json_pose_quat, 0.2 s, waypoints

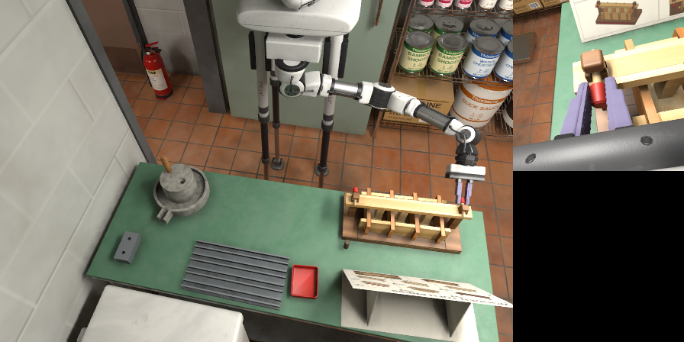R 608 650 149, 84 4 -54, 5 -100 0, 17. Base. Camera 1395 181 1321, -55 -18 -82, -22 97 -6
{"arm": {"position": [0.608, 0.650, 0.149], "rotation": [0.011, -0.877, -0.023, -0.479], "gripper": 0.017}, "base": [0.000, 0.000, 0.000]}

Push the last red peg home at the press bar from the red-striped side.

{"arm": {"position": [0.611, 0.651, 0.150], "rotation": [0.011, -0.877, -0.023, -0.480], "gripper": 0.000}}
